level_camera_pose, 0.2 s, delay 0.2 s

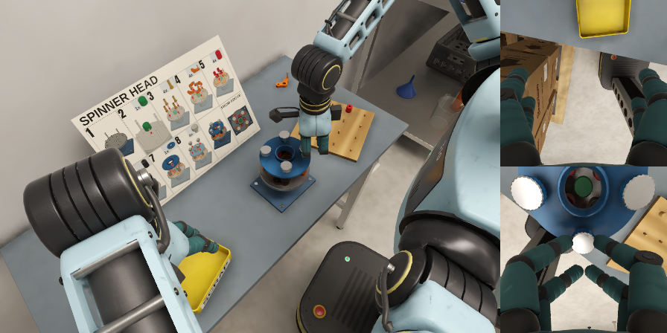R 118 575 444, 9 100 0, 1 0 100, 19, tips 19 -18 130, 19 17 131, -19 9 127, -19 -8 127. L -127 423 110, 0 100 0, 57 0 82, 112, tips 19 66 131, 19 -66 131, -19 -66 131, -19 66 131. Base. Camera 739, -4 82 56, 100 5 0
R529644361509600500501500600019t500500500i500500500m500500500r500500500 L468606277500600500557500582112t500500500i500500500m500500500r500500500 B500500500

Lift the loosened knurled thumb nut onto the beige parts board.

R527643365504600508409500541003t499518493i500475488m500485492r500515492
